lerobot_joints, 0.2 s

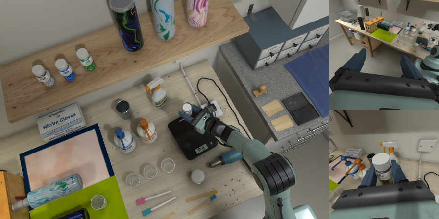R joints 65 1 -23 126 142 47 25, 83 -704 247, 45 -85 -28, -88 -47 0, 41. L joints 10 -25 -21 103 44 89 77, 244 270 469, 48 -79 -38, -87 -47 -14, 94. Torso joints 328. Camera 265 -282 1290, -9 -40 -91, -92 38 -7
{"right_j1.pos": 65.4, "right_j2.pos": 0.6, "right_j3.pos": -23.1, "right_j4.pos": 125.7, "right_j5.pos": 142.3, "right_j6.pos": 47.4, "right_j7.pos": 24.7, "right_grip.pos": 44, "left_j1.pos": 9.6, "left_j2.pos": -24.7, "left_j3.pos": -21.2, "left_j4.pos": 103.0, "left_j5.pos": 44.2, "left_j6.pos": 88.7, "left_j7.pos": 76.8, "left_grip.pos": 100, "t1.pos": 327.6}

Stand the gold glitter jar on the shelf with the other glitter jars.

{"right_j1.pos": 63.0, "right_j2.pos": -8.6, "right_j3.pos": -21.0, "right_j4.pos": 120.2, "right_j5.pos": 139.9, "right_j6.pos": 31.7, "right_j7.pos": 29.6, "right_grip.pos": 39, "left_j1.pos": 9.6, "left_j2.pos": -24.6, "left_j3.pos": -21.2, "left_j4.pos": 102.9, "left_j5.pos": 44.3, "left_j6.pos": 88.7, "left_j7.pos": 76.8, "left_grip.pos": 100, "t1.pos": 327.5}
